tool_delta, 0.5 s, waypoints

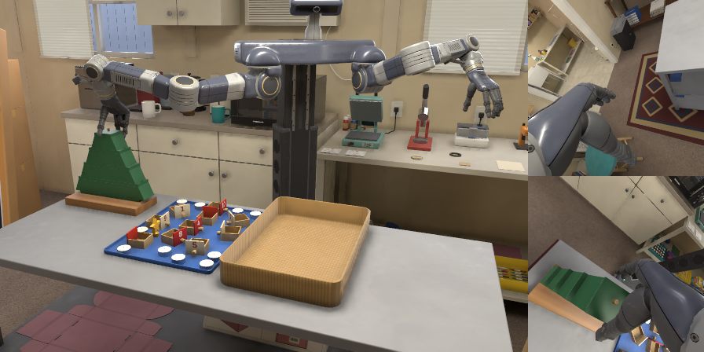R -532 375 1587, -9 96 -25, 34 27 90, 96, tips 15 -12 123, 24 104 125, 6 105 125, -10 41 65, -22 40 59. L 735 293 1588, 0 100 0, -32 0 95, 96, tips 15 12 123, 21 -106 124, 4 -106 125, -13 -107 122, -28 -104 102. Base. Camera 629, 0 32 95, 100 0 0

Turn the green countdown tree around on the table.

R500511493495500500500t500501500i500500500m500500500r500500501l500500500 L500500500500500500500 B500500500
